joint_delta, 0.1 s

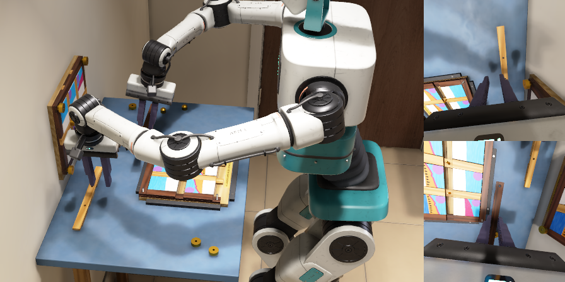R joints 78 26 -85 93 -110 87 -23, 514 -95 74, 17 -1 -99, 99 -2 17, 19. L joints 78 22 -81 58 -93 83 126, 590 132 65, -1 -17 -99, 100 0 -1, 31. Torso joints 308. Base. Camera 174 1424 1207, 8 -79 -60, -99 -11 1

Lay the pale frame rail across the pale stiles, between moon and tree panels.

R490491492597491528601490 L498479516384518489400500 B500500500
